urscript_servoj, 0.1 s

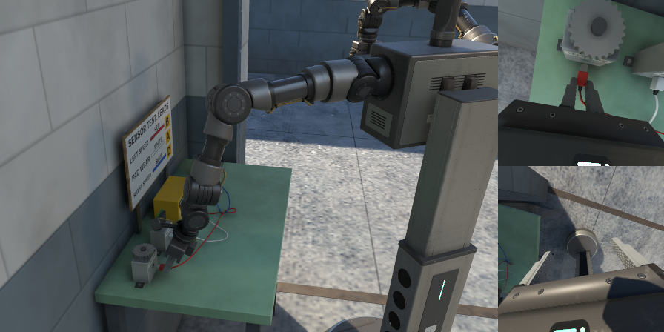R joints 121 11 -110 88 -78 31 164, 548 -110 436, 0 0 -100, 0 -100 0, 110. L joints 22 89 -126 75 25 -7 -25, 68 817 43, 20 35 -92, 87 -50 0, 17. Torso joints 917. Camera -951 980 869, 83 -33 -44, -36 -93 3
servoj([2.1108, 0.1938, -1.9238, 1.5276, -1.3579, 0.5391, 2.8676]) # right
rq_move(0) # right
servoj([0.3785, 1.5605, -2.1984, 1.3081, 0.4370, -0.1271, -0.4443]) # left
rq_move(216) # left
set_torso([0.917])

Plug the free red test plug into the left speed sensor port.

servoj([0.3812, 1.5572, -2.1930, 1.2853, 0.4272, -0.1102, -0.4358]) # left
rq_move(255) # left
